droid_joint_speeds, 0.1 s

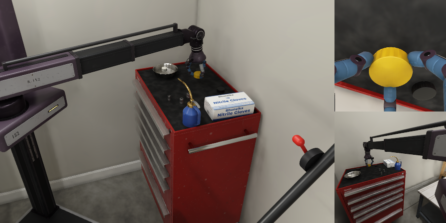R joints -60 232 261 1 -80 -74, 530 849 70, 7 16 -98, -70 71 7, 49, tips 0 -32 146, 28 16 146, -28 16 146. Torso joints 793. Camera 1029 -630 852, -35 75 -56, 91 42 0

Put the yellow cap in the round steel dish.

[-0.20, -0.062, -0.064, 0.02, 0.17, 0.04, 0.76, 0.000, 0.000, 0.000, 0.000, 0.000, 0.000, 0.000, 0.000, 0.000, 0.000]
